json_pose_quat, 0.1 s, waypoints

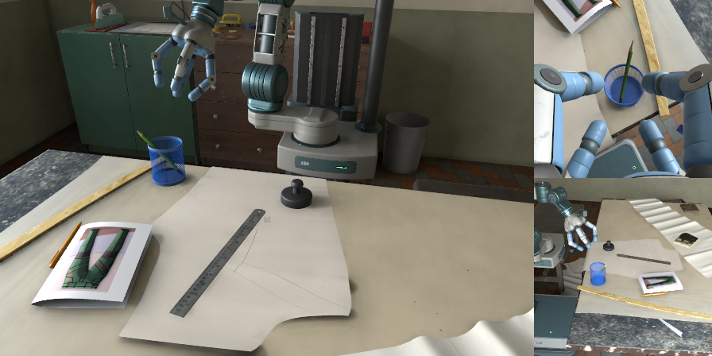R 400 -298 220, 54 -23 -81, -82 -35 -45, 60, tips 0 -40 158, 40 0 157, 0 39 158, -40 0 157. Camera 1291 112 512, -85 -19 -49, -22 98 1
{"arm": {"position": [0.400, -0.298, 0.220], "rotation": [0.071, -0.763, 0.567, -0.302], "gripper": 0.060, "thumb": [0.000, -0.040, 0.158], "index": [0.040, 0.000, 0.157], "middle": [0.000, 0.039, 0.158], "ring": [-0.040, 0.000, 0.157]}}

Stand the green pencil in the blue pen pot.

{"done": true}
